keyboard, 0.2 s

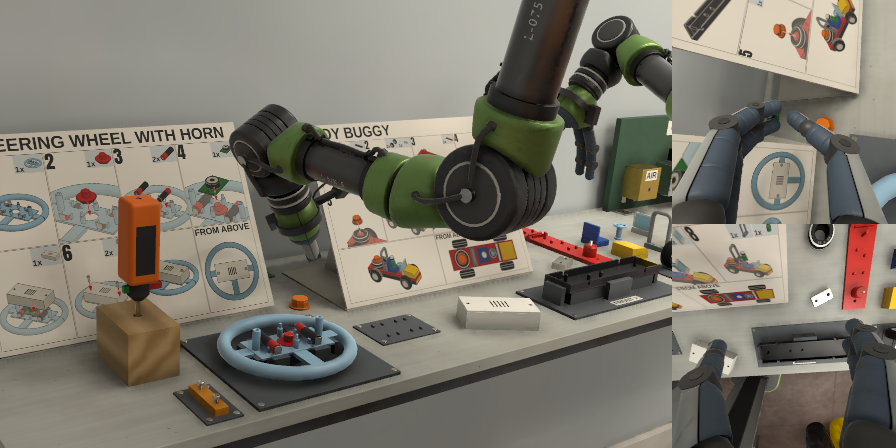R 406 331 1513, -9 99 12, 81 0 59, 126, tips 0 -75 146, 12 74 147, -12 74 147. L -21 408 1306, 10 54 84, 44 73 -53, 6, tips 0 12 145, 12 -11 146, -12 -11 147. Base. Camera 524, 2 28 96, 100 -7 0

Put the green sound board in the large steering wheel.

L> d2 f1 w6 i6 e1 l6
